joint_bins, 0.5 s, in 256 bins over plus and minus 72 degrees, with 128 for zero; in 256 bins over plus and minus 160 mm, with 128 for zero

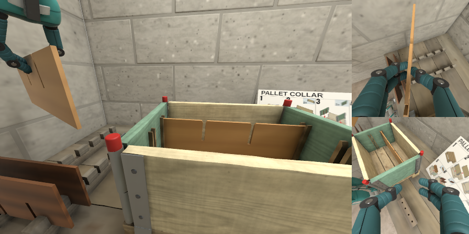R joints 45 120 -48 99 -23 58 -162, 407 -439 1099, 39 54 -74, 81 -58 0, 34, tips 0 -26 145, 12 25 147, -12 25 147. L joints 115 72 -94 115 -97 102 32, 459 322 1098, 24 53 -81, 88 -48 -5, 0, tips 0 7 144, 12 -10 146, -12 -10 146. Torso joints 481. Base. Head 3 20. Camera 201 5 1077, 94 5 -34, 5 -100 0

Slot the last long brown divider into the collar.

128 128 128 128 128 128 128 70 128 128 128 128 128 128 128 128 128 133 127 137 139 124 111 92 0 128 128 128 128 128 128 128 128 128 128 128 128 128 128 128
